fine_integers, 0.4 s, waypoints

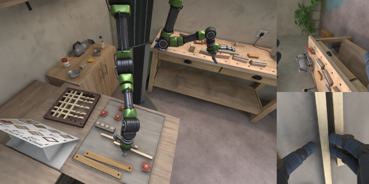R 584 -438 36, -8 9 -99, -63 77 12, 19, tips 0 -19 145, 12 17 146, -12 18 146. L 402 521 317, 66 62 -42, -31 -28 -91, 126, tips 0 75 145, 12 -74 147, -12 -74 147. Base. Camera 835 -545 882, -56 35 -75, 49 87 4
58447,-43776,3633,10352,-29175,-1744,1877,0,-1854,14497,1152,1704,14608,-1151,1761,14630,40218,52055,31690,-18697,8115,-5173,12610,0,7518,14543,1152,-7405,14655,-1152,-7405,14655,0,0,0

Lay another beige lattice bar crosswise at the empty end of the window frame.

58196,-43454,2974,10349,-29171,-1750,1911,0,-1862,14493,1152,1777,14636,-1151,1795,14639,40195,52058,31695,-18699,8114,-5176,12610,0,7519,14542,1151,-7410,14652,-1152,-7410,14652,9,27,7
